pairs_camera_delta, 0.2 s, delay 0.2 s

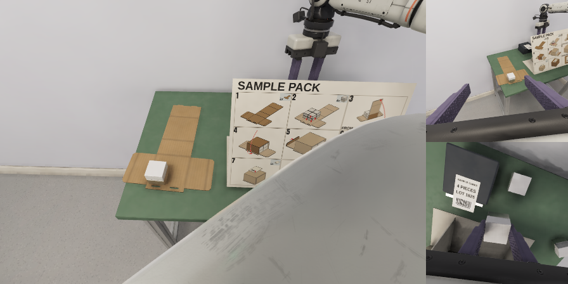R 275 -160 649, 3 75 67, 99 -13 10, 50. L -363 91 131, 28 -31 91, 96 18 -23, 128. Base. Head -36 52. Camera 549, 0 -62 -79

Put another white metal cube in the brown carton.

R: position x=-82 y=-25 z=-36 rotation rx=+1.1 ry=+2.6 rz=+3.3 grip=-7 | L: position x=+0 y=+0 z=+0 | base forward=+0 left=+0 turn_left=+0.0
